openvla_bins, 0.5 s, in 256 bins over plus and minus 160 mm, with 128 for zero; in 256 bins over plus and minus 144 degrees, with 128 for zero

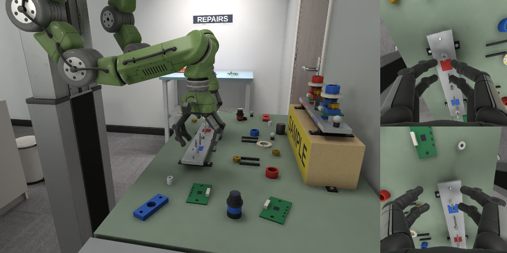R 25 45 736, 2 94 33, -93 -10 36, 72, tips 18 -48 147, 18 40 143, -18 37 139, -18 -38 139. L 58 -45 975, 2 94 33, 89 13 -44, 24, tips 18 20 146, 18 -20 147, -18 -19 146, -18 19 146. Base. Camera 366, -2 -95 -33

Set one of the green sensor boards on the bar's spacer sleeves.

128 148 97 128 125 127 111 128 135 121 128 125 126 128 126 127 128 131 127 128 128 128 128 128 128 48 128 128 128 128 128 128 128 128 128 128 128 128 128 128 128
